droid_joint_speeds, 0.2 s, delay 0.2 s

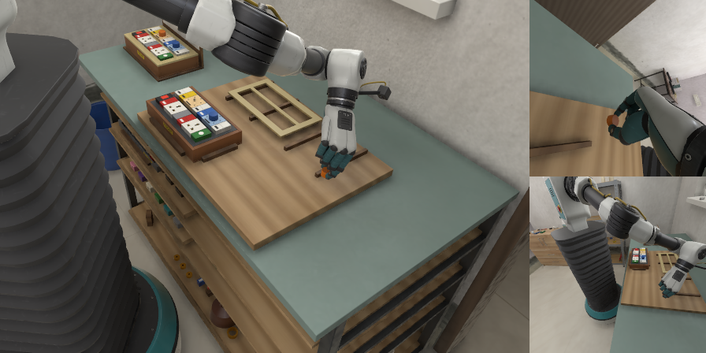R joints -23 69 67 69 -100 138, 82 -667 90, -7 30 -95, -97 -23 0, 8, tips 15 30 124, 15 63 125, 6 44 67, -10 40 59, -21 40 54. Torso joints 438. Base. Camera -678 -559 743, 74 3 -67, 8 -100 4

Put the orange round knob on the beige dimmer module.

[0.63, -0.33, 0.15, -0.80, -0.26, -1.08, 1.00, 0.000, 0.000, 0.000, 0.000, 0.000, 0.000, 0.000, 0.000, 0.000, 0.000, 0.000, 0.000, 0.000, 0.000, 0.000, 0.000, 0.000, 0.000, 0.00]
